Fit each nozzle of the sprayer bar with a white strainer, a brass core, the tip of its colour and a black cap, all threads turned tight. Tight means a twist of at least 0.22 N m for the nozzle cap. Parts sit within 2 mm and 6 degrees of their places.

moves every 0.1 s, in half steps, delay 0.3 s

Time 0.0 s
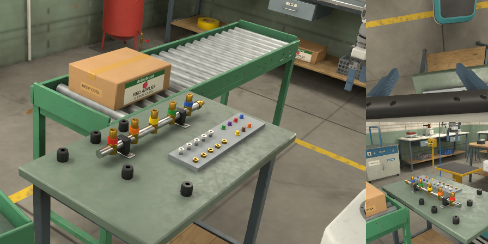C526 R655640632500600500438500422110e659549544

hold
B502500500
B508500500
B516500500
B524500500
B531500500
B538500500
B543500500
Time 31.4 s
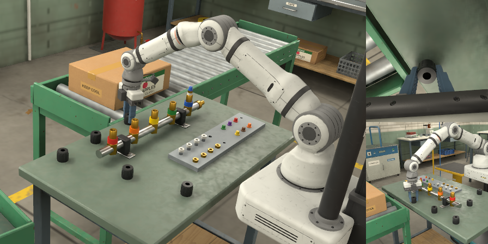C526 R473712665500600500553500415033e537605617

R518440508500464500500
R536424514500462500500
R557420522500464500500
R570424529500464500500
R579430532499464498500
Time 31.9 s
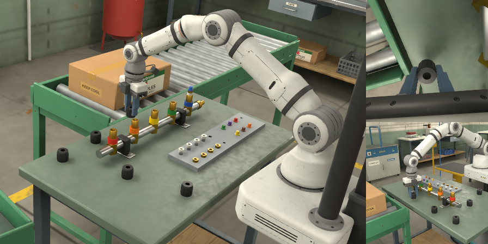C526 R477700666500600500572500431033e542597616

R583436534499464498500
R587442536500464500500
R590446536502464499500
R591450537502464499500
R592456539500464500500
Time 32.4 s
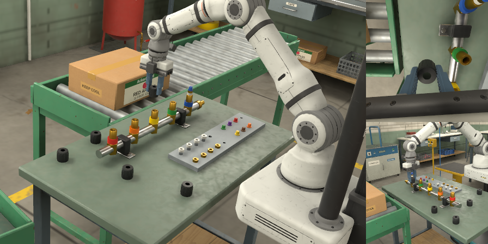C526 R497682675499600500591500458033e557581617

R592470539500464500500
R586484534499464498500
R561504524499464498500
R532520515502466499500
R512518505502478499500
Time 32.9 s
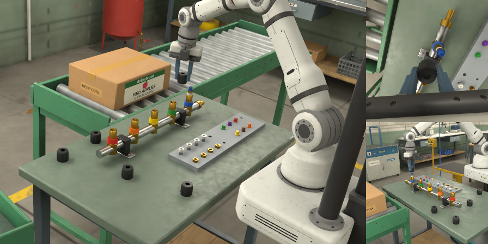C526 R522673685500600500600500491033e571573618

R504506502
hold
hold
hold
R500502497
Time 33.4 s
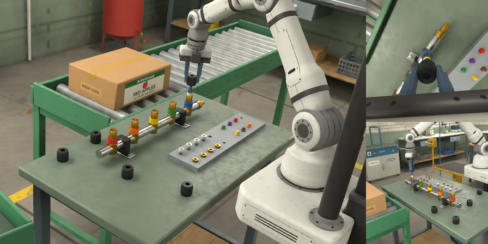C526 R526675687500600500600500507033e572573619

R502506499
R502508499
R500510500
R500512500
R500512500
R502512499
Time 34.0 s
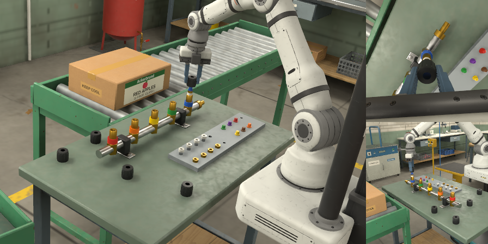C526 R526677687500600500600500507033e572573619

R502510499
R500510500
R500512500
R500512500
R500510500
